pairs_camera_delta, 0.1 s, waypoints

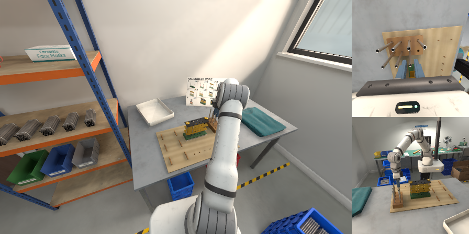R 317 -21 919, 0 77 64, 36 60 -72, 19. Base. Camera 1559, 0 -77 -64

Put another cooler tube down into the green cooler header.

position x=+0 y=+4 z=+3 rotation rx=+0.1 ry=+0.5 rz=+0.7 | base forward=+1 left=+0 turn_left=+0.0
